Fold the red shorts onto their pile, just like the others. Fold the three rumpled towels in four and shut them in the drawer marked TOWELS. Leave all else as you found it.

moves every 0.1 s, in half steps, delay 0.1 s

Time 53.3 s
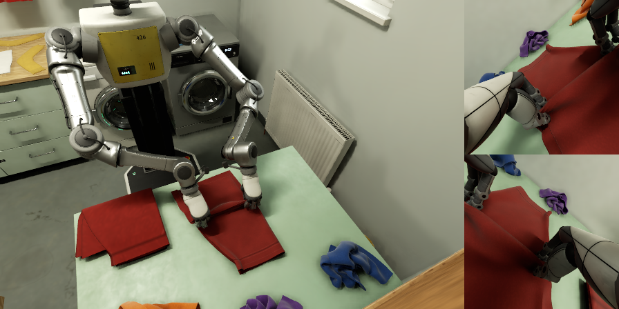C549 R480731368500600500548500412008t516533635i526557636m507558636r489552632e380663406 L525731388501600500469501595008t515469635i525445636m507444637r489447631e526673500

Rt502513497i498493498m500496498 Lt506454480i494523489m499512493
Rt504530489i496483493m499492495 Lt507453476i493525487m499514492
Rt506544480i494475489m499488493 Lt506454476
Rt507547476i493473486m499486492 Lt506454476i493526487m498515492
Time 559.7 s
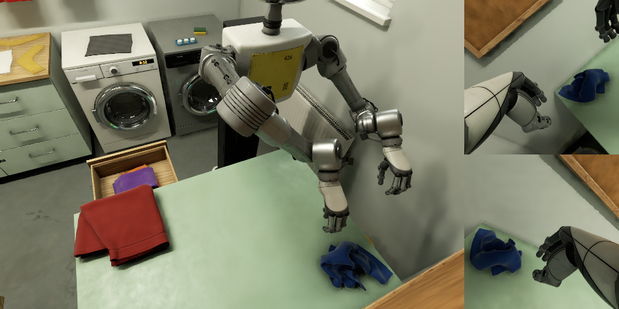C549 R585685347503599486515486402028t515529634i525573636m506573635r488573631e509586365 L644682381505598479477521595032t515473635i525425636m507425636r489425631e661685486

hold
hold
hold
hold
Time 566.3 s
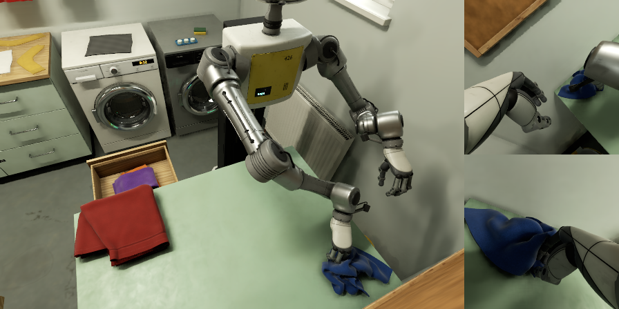C549 R604731338499599490484490402014t516535633i525565635m506566635r489561631e530641372 L645683380505598480477521595032t515473635i525425636m507425636r489425631e661685485

hold
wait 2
Rt499497500i500502500m500502500r500503500
Rt499495500i500506500m500506500r500509500
Rt499493500i500508500m500508500r500513500
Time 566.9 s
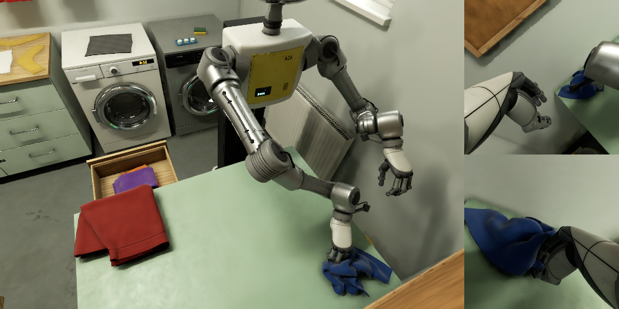C549 R604731338498599490484490402017t516534634i524566635m506567635r489562631e530641372 L645683380505598480477521595032t515473635i525425636m507425636r489425631e661685485

Rt499494501r500511500
Rt499495501
Rt499496501i500502501
Rt499496501m500501501
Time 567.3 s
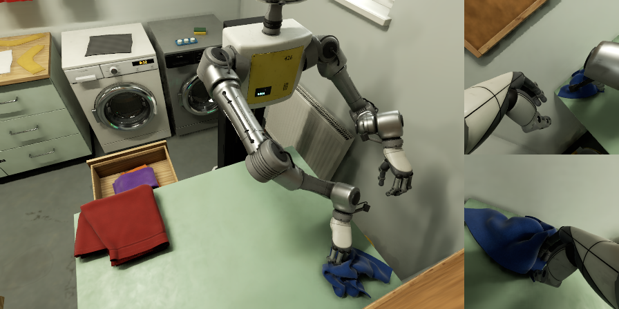C549 R604731338498599490484490402028t515529634i524573635m506573635r488574631e530641372 L645683380505598480477521595032t515473635i525425636m507425636r489425631e661685485

Ri501502501m500502501
Ri501502500
Rt499496500
hold
R496506501504500499500i500502500
R496512501506500499500
R496510503506500499500
Rt499496501
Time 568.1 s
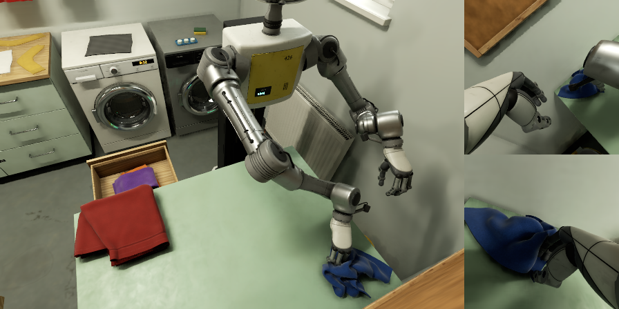C549 R604732338499600492484492402030t515528634i525574635m506574636r488575631e529641372 L645683380505598480477521595032t515473635i525425636m507425636r489425631e661685485

R498508500t499495501
hold
Rt499497501i500499500m500498500r500499500
Rt500502501i500495500m500495500r500495500
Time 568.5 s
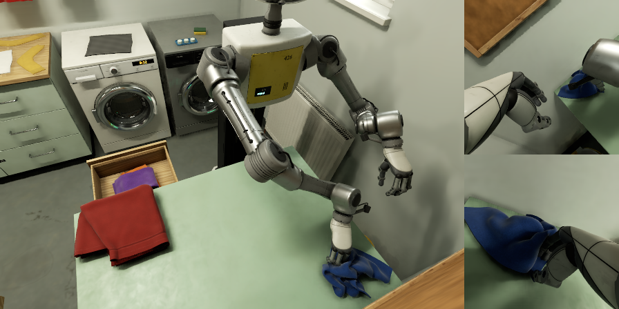C549 R604732338499600493484493401030t515528634i525575635m506575636r488575631e529641372 L645683380505598480477521595032t515473635i525425636m507425636r489425631e661685485

Rm500495500
Rt500503500i500495500m500494499r500495500
Rt501504500i500495500m500494500r500495500
Rt501505500i500495500m500495500r500495500
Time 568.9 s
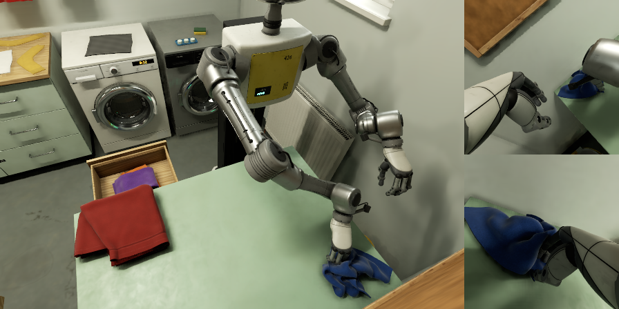C549 R604732338499600494484494401023t515530634i525569635m506569635r489569631e529641372 L645683380505598480477521595032t515473635i525425636m507425636r489425631e661685485

Ri500495500m500495500r500495500
Rt501504500i500495500m500495500r500495500
Rt501504500i500495500m500495500r500495500
Rt501505500i500495500m500495500r500495500
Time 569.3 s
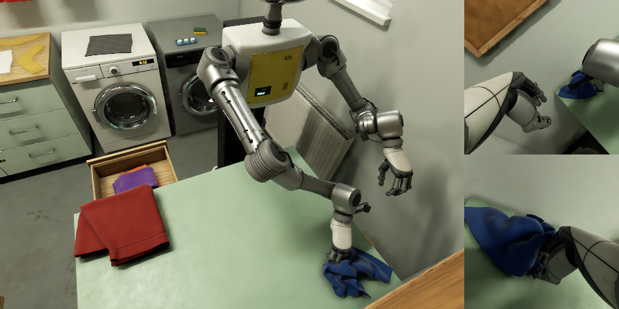C549 R604732338499600494484494401013t516534634i525563635m506563635r489563631e529641372 L645683380505598480477521595032t515473635i525425636m507425636r489425631e661685485

Ri500495500m500495500r500495500
Rt501505500i500494500m500495500r500495500
Rt501505500i500494500m500495500r500495500
Rt501505500i499493499m500494500r500495500
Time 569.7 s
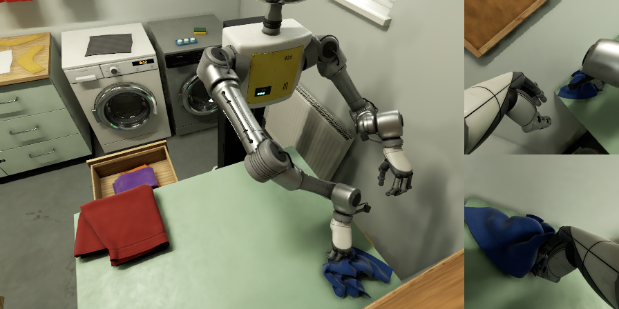C549 R604732338499600493484493401005t516537634i525558636m506558636r489557631e529641372 L645683380505598480477521595032t515473635i525425636m507425636r489425631e661685485

Rt500501500m500494500r500495500
Rt502518494i497489496m500495497
Rt504534485i495481491m499490494
Rt506545476i493475487m499487492
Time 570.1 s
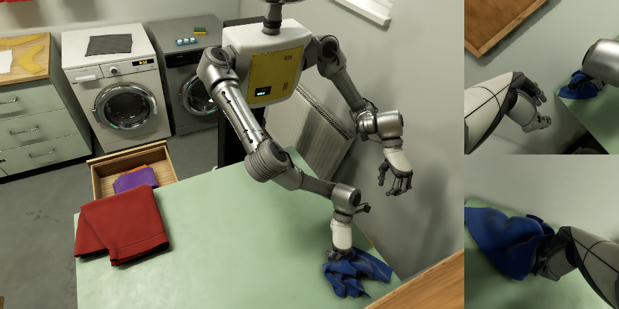C549 R604732338499600493484493401000t517539635i525553635m507554636r489551631e529641372 L645683380505598480477521595032t515473635i525425636m507425636r489425631e661685485

Rt506543476
Rt505540477i495481489
Rt505538478i494480489
Rt505537478
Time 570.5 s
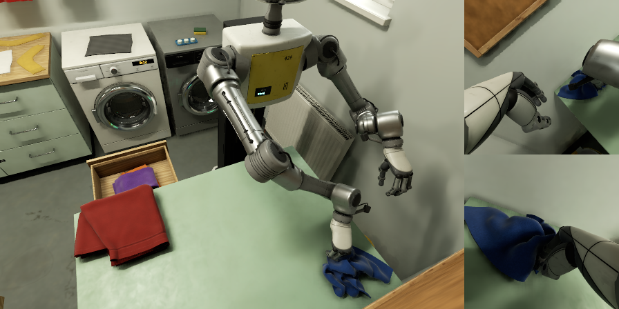C549 R604732338499600493484493401000t518545633i524550634m503553635r489550631e529642372 L645683380505598480477521595032t515473635i525425636m507425636r489425631e661685485

Rt505537479
Rt505537479i493478488
Rt505537479
R494506503t505537479
R489500508498500500500t505537479
R484494513496500501500t505537479e493490495
R475486519492498502500t505536478
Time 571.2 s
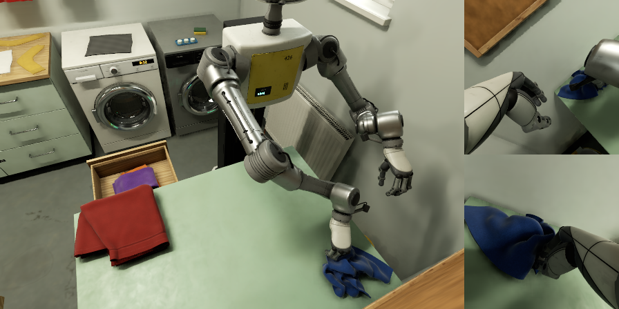C549 R604732338499600492484492402000t518547633i526552635m503553635r489550631e529641372 L645683380505598480477521595032t515473635i525425636m507425636r489425631e661685485

R470480524490498502500t505536478
R465484529492498502500t505536479
R463490532496498501500t505536479
R459494530498498500500t505536479e477492488
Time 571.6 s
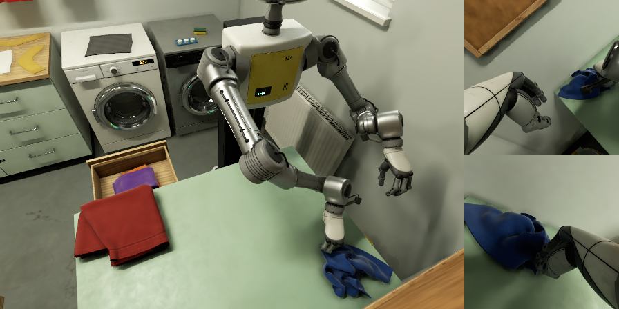C549 R598729343498599486486486402000t518547633i526552635m503552635r489550631e525639369 L645683380505598480477521595032t515473635i525425636m507425636r489425631e661685485

R461496530498496500500t505536479
R459496530t505536479
R459498532498498500500t505536479
R459496530498498500500t505536479
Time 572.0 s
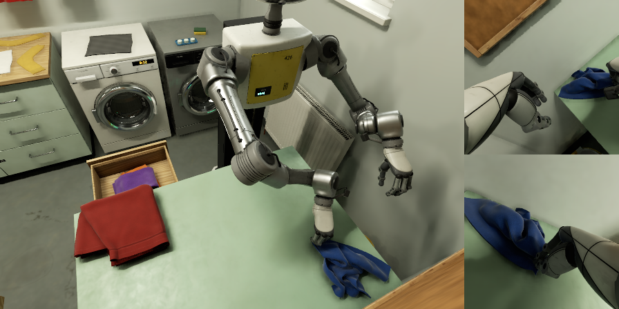C549 R590728350499599485488485402000t518548633i526553635m503553635r489550631e519637367 L645683380505598480477521595032t515473635i525425636m507425636r489425631e661685486

R461496532t505536479e480496492
R459496532500498502500t505536479e484494493
R459498532498496502500t505536479m503487493
R459498530498496500500t505536479
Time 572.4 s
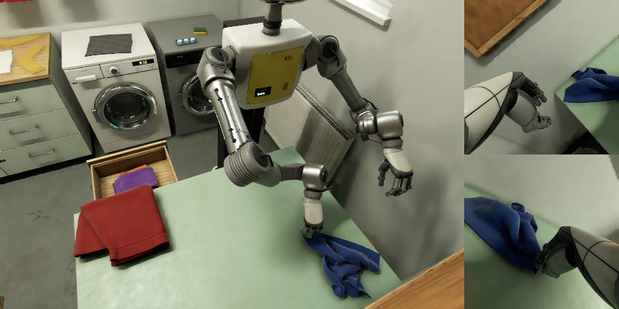C549 R582727356499599483490483402000t518548633i526553635m503553635r489550631e514636365 L645683380505598480477521595032t515473635i525425636m507425636r489425631e661685485

R458498533t505536479
R458498533498498500500t505536479e481502496
R458498533t505536479e483498495
R460498534498496502500t505536478
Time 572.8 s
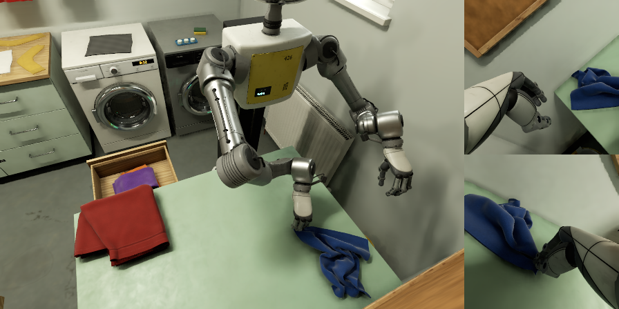C549 R574727363499598482492482402000t518548633i526553635m504553636r489551631e509637363 L645683380505598480477521595032t515473635i525425636m507425636r489425631e661685486

R458500535t505536478
R458500535500498500500t505536478
R456500535500498500500t505536479
R456498535498496500500t505536479e485504499
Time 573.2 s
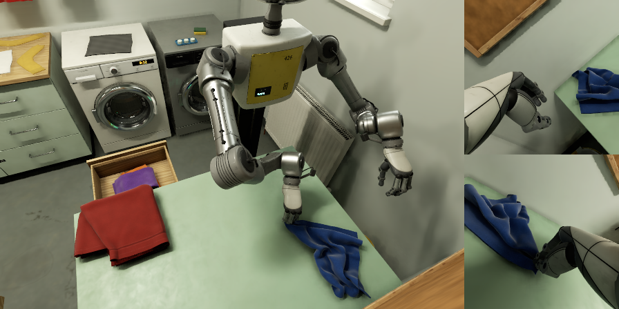C549 R565727370499598481495481402000t518548633i526553635m504553636r489551631e505638363 L645683380505598480477521595032t515473635i525425636m507425636r489425631e661685485

R456498535t505536478
R458500533498498500500t505536478
R461500532498498500500t505536478
R469500527t505536478
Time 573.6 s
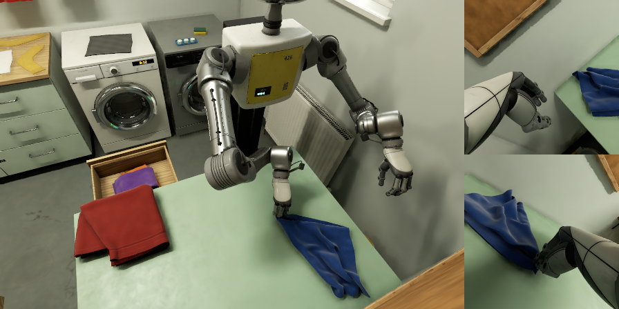C549 R557727377500598480497480402000t518548633i526553635m504553636r489551631e501640363 L645683380505598480477521595032t515473635i525425636m507425636r489425631e661685485

R477498519t505536478e494502499
R486500511500498502500t505536478
Rt505536478
Rt505536478
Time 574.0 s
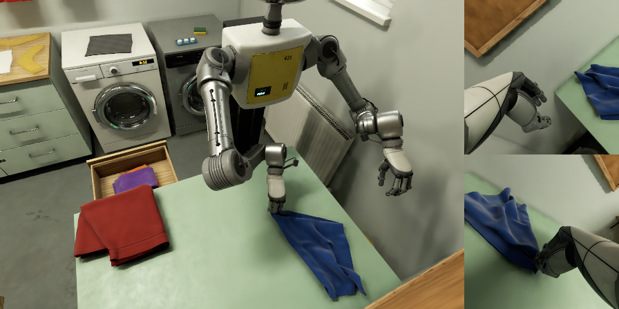C549 R553727380500598479498479402000t518548633i526553635m504553636r489551631e499641363 L645683380505598480477521595032t515473635i525425636m507425636r489425631e661685485

Rt505536478
Rt505536478 L496500503
Rt505536478 L491508504498504498500
Rt505536478 L483520505494508499500
Rt505536478 L473532507490510500500
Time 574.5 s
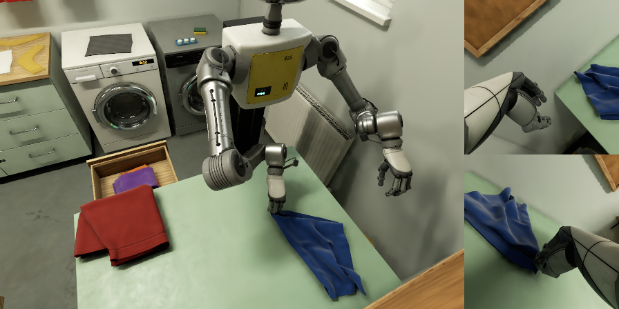C549 R553727380499598479498479402000t518548633i526553635m504553636r489551631e499641363 L644684380505598479478522595032t515473635i525425636m507425636r489425631e661685486

Rt505536478 L467542507488514500500
Rt505536478 L460550506485516499500
Rt505536478 L460556504484518499500
Rt505536478 L459556500484518499500
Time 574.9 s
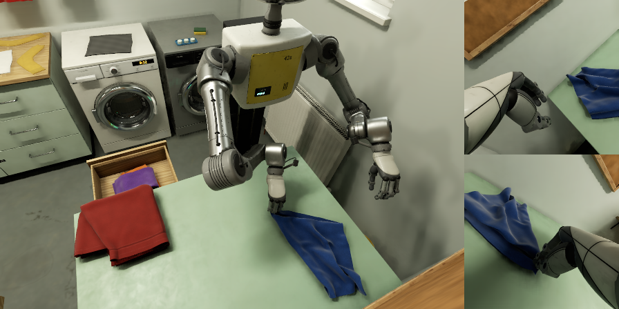C549 R553727380499598479498479402000t518548633i526553635m504553636r489551631e499641363 L638692380503596471487529595032t515473635i525425636m507425636r489425631e656691494

Rt505536478 L459556498484518499500
Rt505536478 L460556496482518500500
Rt505536478 L462556493482518500500
Rt505536478 L461554489484518499500
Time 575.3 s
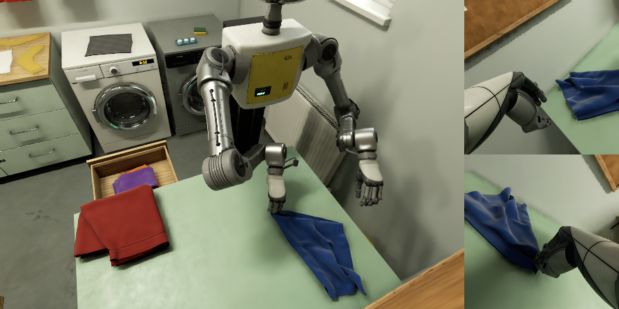C549 R553727380499598479498479402000t518548633i526553635m504553636r489551631e499641363 L629704379499591460499540592032t515473635i525425636m507425636r489425631e649697503

Rt505536478 L463554487484518501500
Rt505536478 L462554485484516503500
Rt505536478 L464552481484516503500
Rt505536478 L468550480484516501500
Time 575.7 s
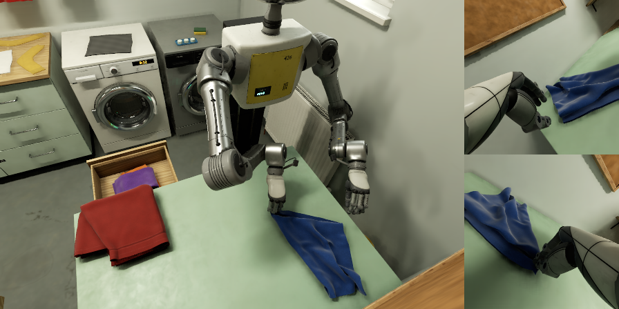C549 R553727380499598479498479402000t518548633i526553635m504553636r489551631e499641363 L622715376493586450510551586032t515473635i525425636m507425636r489425631e643701507

Rt505536478 L471544479486514503500
Rt505536478 L476536482490512502500
Rt505536478 L483524487492508502500
Rt505536478 L491512494
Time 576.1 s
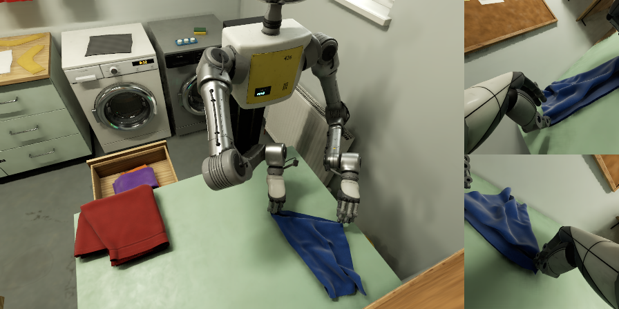C549 R553727380499598479498479402000t518548633i526553635m504553636r489551631e499641363 L615725371487581443518558579032t515473635i525425636m507425636r489425631e641703505

Rt505536478 L496502499498502500500
Rt505536478
Rt505536478
Rt505536478
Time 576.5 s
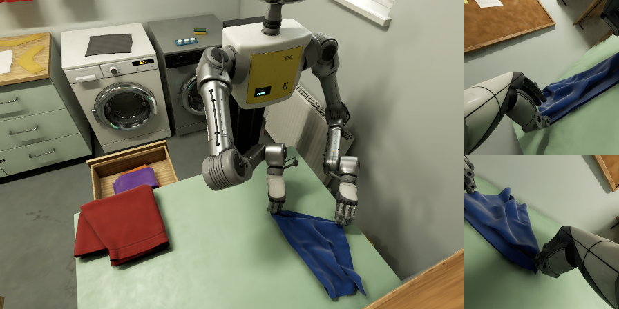C549 R553727380499598479498479402000t518548633i526553635m504553636r489551631e499641363 L614727370485580442520560577032t515473635i525425636m507425636r489425631e641703505

Rt505536478
Rt505536478
Rt505536478
Rt505536478 L500498502
Rt505536478
Rt505536478
Rt505536478 L498498500
Rt505536478 L498500498
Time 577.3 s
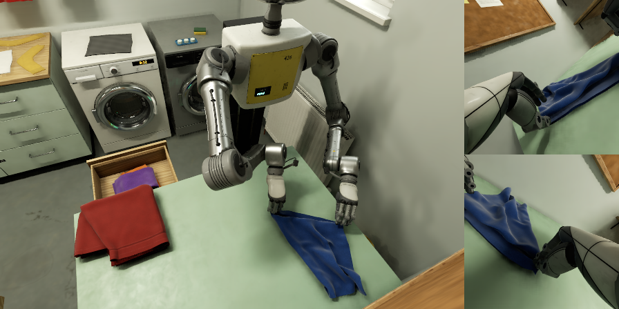C549 R553727380499598479498479402000t518548633i526553635m504553636r489551631e499641363 L614727370485580442520560577032t515473635i525425636m507425636r489425631e641703505

Rt505536478 L496502493
Rt505536478 L496504489
Rt505536478 L494504489
Rt505536478 L494504489
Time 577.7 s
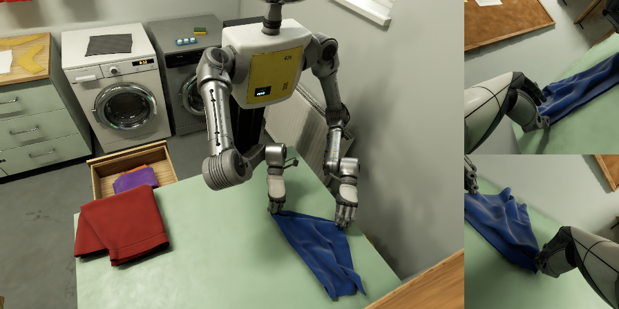C549 R553727380499598479498479402000t518548633i526553635m504553636r489551631e499641363 L614727369485580442520560577032t515473635i525425636m507425636r489425631e640703503

Rt505536478 L493502487
Rt505536478 L496502491
Rt505536478 L497506496
Rt505536478 L498508500
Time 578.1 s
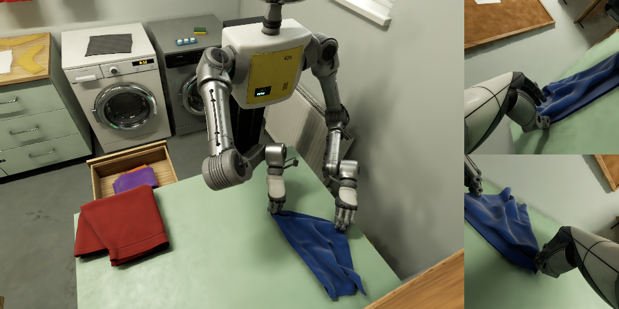C549 R553727380499598479498479402000t518548633i526553635m504553636r489551631e499641363 L613728366485580442520560578032t515473635i525425636m507425636r489425631e639703501

Rt505536478
Rt505536478
Rt505536478 Lt499504500
Rt505536478
Rt505536478 L497496505t499505500
Rt505536478 L496488511
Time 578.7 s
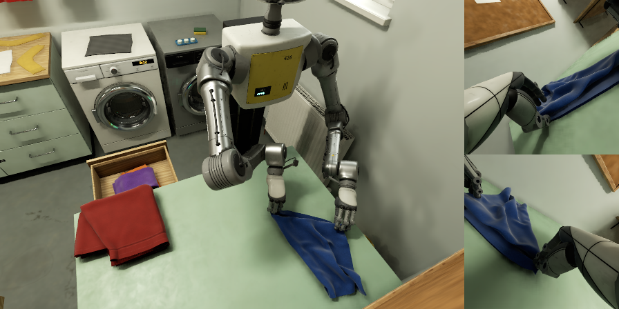C549 R553727380499598479498479402000t518548633i526553635m504553636r489551631e499641363 L613729366485580442520560578029t515471634i525425636m507425636r489425631e639703501

Rt505536478 L492484514t499505501
Rt505536478 L487486515
Rt505536478 L478490512t500499500
Rt505536478 L471494508
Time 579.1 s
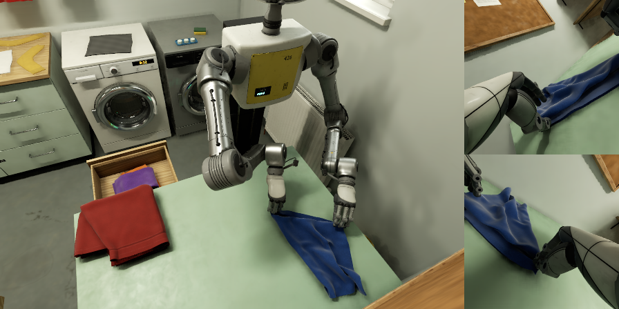C549 R553727380499598479498479402000t518548633i526553635m504553636r489551631e499641363 L611727369485580442520560578035t514476634i525425636m507425636r489425631e638704503

Rt505536478 L472496503
Rt505536478
Rt505536478 Lt500499500
Rt505536478
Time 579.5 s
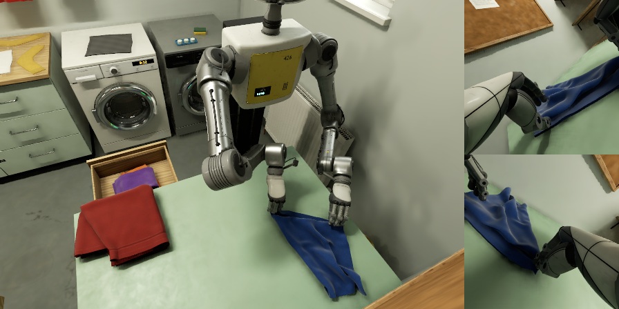C549 R553727380499598479498479402000t518548633i526553635m504553636r489551631e499641363 L607726369485580442520560578033t515474634i525425636m507425636r489425631e635706503

Rt505536478
Rt505536478 L504498499
Rt505536478 L511498496
Rt505536478 L517500493
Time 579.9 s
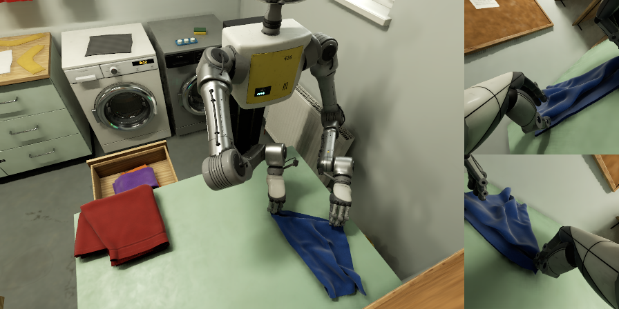C549 R553727380499598479498479402000t518548633i526553635m504553636r489551631e499641363 L608726369485580442520560577032t515473634i525425636m507425636r489425631e635705503

Rt505536478 L517502493
Rt505536478 L511506494
Rt505536478 L507512496
Rt505536478 L504512497
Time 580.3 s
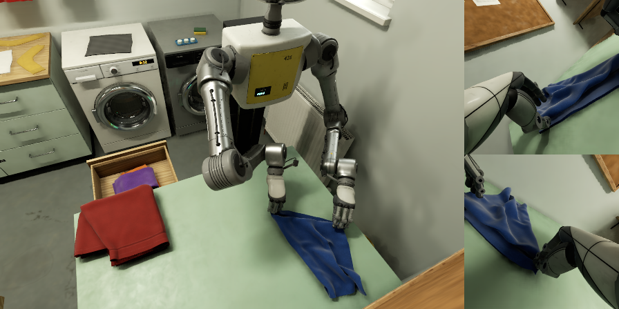C549 R553727380499598479498479402000t518548633i526553635m504553636r489551631e499641363 L611727367485580442520560578032t515473634i525425636m507425636r489425631e638704502

Rt505536478
Rt505536478
Rt505536478
Rt505536478 Lt500502501
Rt505536478
Rt505536478 L498502500t499503501
Rt505536478
Rt505536478 Lt499504500
Rt505536478
Rt505536478 Lt499505500
Rt505536478
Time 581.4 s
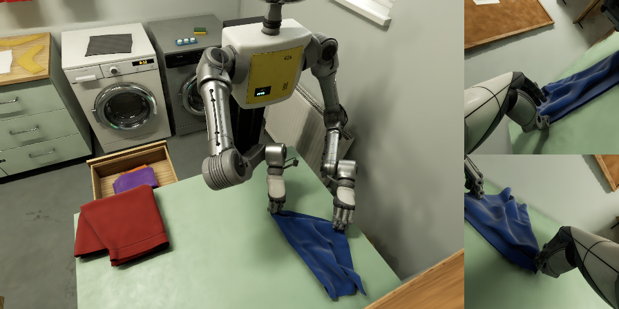C549 R553727380499598479498479402000t518548633i526553635m504553636r489551631e499641363 L612729367485580442520560578030t515472634i525425636m507425636r489425631e638704501

Rt505536478 L499502504t499505501
Rt505536478 L500502508t499506501
Rt505536478 L503502514
Rt505536478 L504500520t499507501
Rt505536478 L503500526
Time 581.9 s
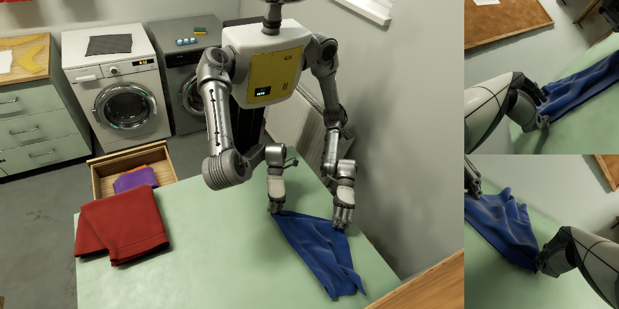C549 R553727380499598479498479402000t518548633i526553635m504553636r489551631e499641363 L612729368485580442520560577030t515471634i525425636m507425636r489425631e638704502

Rt505536478 L503500528t499508502
Rt505536478 L503502528t499507501
Rt505536478 L503502528t499508501
Rt505536478 L503502526
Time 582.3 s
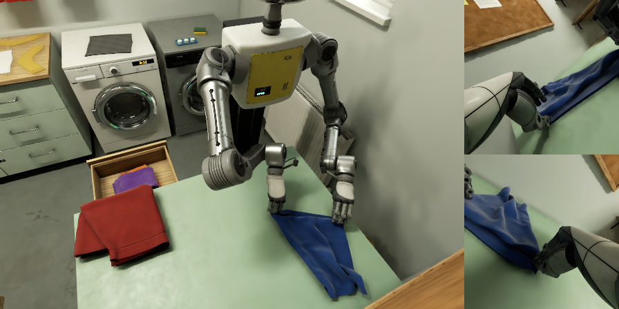C549 R553727380499598479498479402000t518548633i526553635m504553636r489551631e499641363 L613729373485580442520560577030t515472634i525425636m507425636r489425631e639704507

Rt505536478 L503502528
Rt505536478 L501502528
Rt505536478 L501502526t499508501
Rt505536478 L500502522t499509501
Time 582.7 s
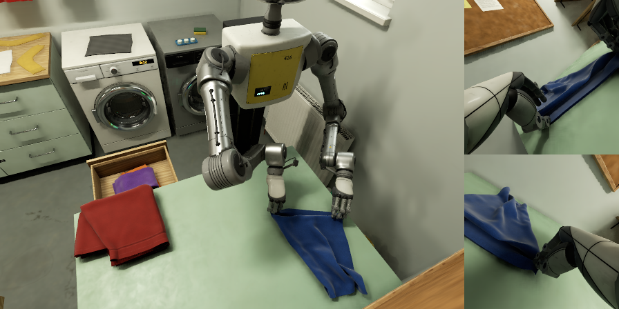C549 R553727380499598479498479402000t518548633i526553635m504553636r489551631e499641363 L613729379485580442520560577031t515472634i525425636m507425636r489425631e639703513

Rt505536478 L500502518
Rt505536478 L498502513
Rt505536478
Rt505536478
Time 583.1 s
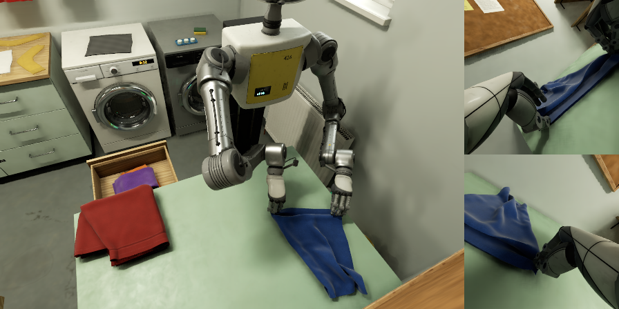C549 R553727380499598479498479402000t518548633i526553635m504553636r489551631e499641363 L613729382485580442520560577032t515473634i525425636m507425636r489425631e639703516

Rt505536478
Rt505536478
Rt505536478 L499504504
Rt505536478 L498504509500498500500
Rt505536478 L497502515500494500500t498509501
Rt505536478 L496502519500492500500
Rt505536478 L494502524500492500500
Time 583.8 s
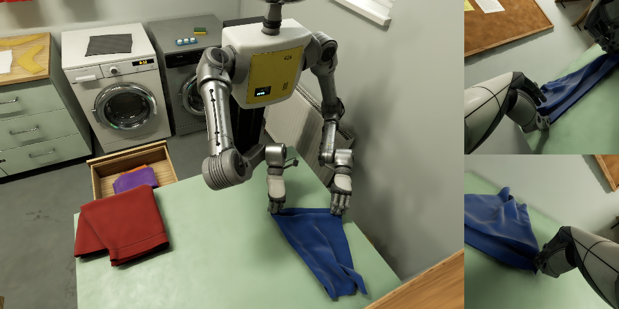C549 R553727380499598479498479402000t518548633i526553635m504553636r489551631e499641363 L613729383486580441518560578031t515473634i525425636m507425636r489425631e637704518

Rt505536478 L493504526500490500500
Rt505536478 L491504526500488500500
Rt505536478 L493502526500488500500
Rt505536478 L493502526502488500500
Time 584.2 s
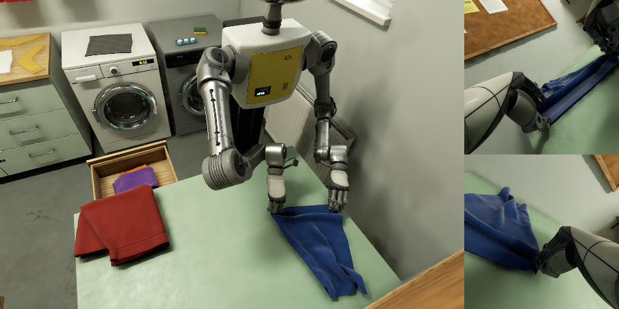C549 R553727380499598479498479402000t518548633i526553635m504553636r489551631e499641363 L612729388490580441513560579032t515473634i525425636m507425636r489425631e628707523

Rt505536478 L491504526502488500500
Rt505536478 L490504524502488500500
Rt505536478 L490504522502490500500
Rt505536478 L492504520502490500500
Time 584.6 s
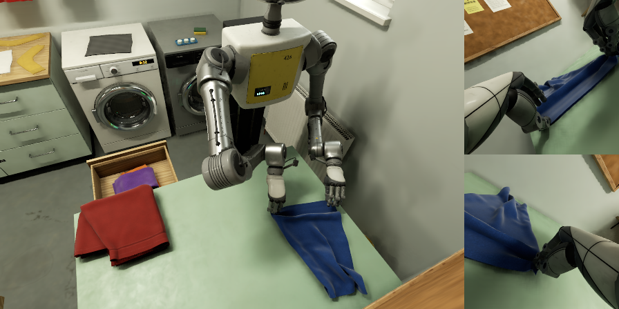C549 R553727380499598479498479402000t518548633i526553635m504553636r489551631e499641363 L611729392495580441506559580032t515473634i525425636m507425636r489425631e618709529

Rt505536478 L495504517502492500500
Rt505536478 L496502511500494500500
Rt505536478 L497504507
Rt505536478
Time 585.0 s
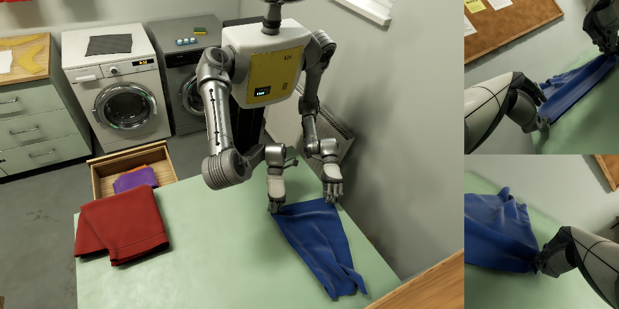C549 R553727380499598479498479402000t518548633i526553635m504553636r489551631e499641363 L610729395498581441502559581032t515473634i525425636m507425636r489425631e611710532

Rt505536478
Rt505536478
Rt505536478
Rt505536478 L500502500502500500500
R498498502500496500500t505536478e490504500 L500500500508498500500
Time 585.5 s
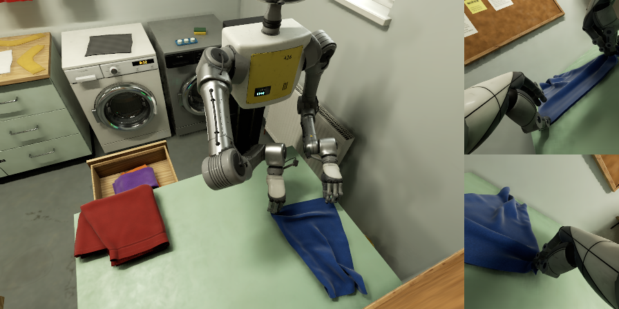C549 R553727380499598479498479402000t518548633i526553635m504553636r489551631e499641363 L610729396499581441502559581032t515473634i525425636m507425636r489425631e610710532

R498498502500492500500t505536478e482508500 L502498498515494501500
R498500500500488500500t505536479e478508500 L503496493518492500500
R498500500500484498500t505536479 L504496491522492500500
R498498502500482498500t505536478e475500499 L504496491527492501500t499506501
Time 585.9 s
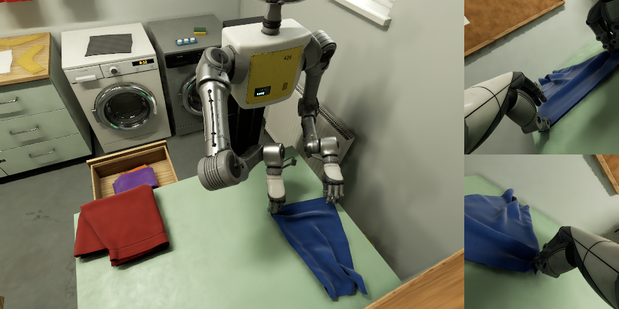C549 R553727380501598480505480402000t518548633i526553635m504553636r489551631e496642363 L611728395501587450498550587035t514477635i525425636m507425636r489425631e610711528

R498498502500484500500t505536478e473504499 L505498493529490501500t499503501
R498500502500486500500t505536478 L505498493529490501500t500501501
R498498500500486498500t505536478e476502501 L505500493527492503500
R498498500500486498500t505536478e474504501 L503504493527492503500t500499500
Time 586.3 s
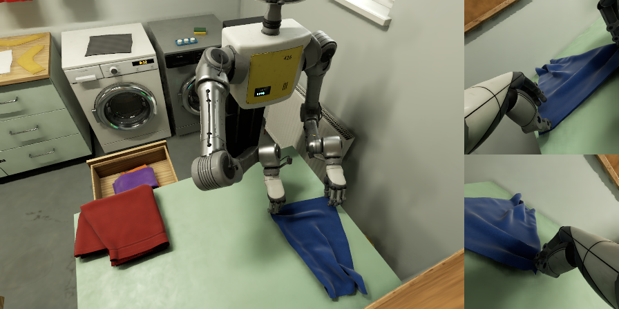C549 R553727380503598479516479403000t518548633i526553635m504553636r489551631e492642362 L612729394502595469492531595038t514479636i525425636m507425636r489425631e612712519

R498500502500488500500t505536478e474506501 L503508495527492501500t501497499
R498498502500490500500t505536479i491475487e478506502 L503510495525494501500t501497499
R500498502500490500500t505536479e480502500 L503510495521496502500t501497499
R500500502500492498500t505536479 L503512495517496503500t501497499
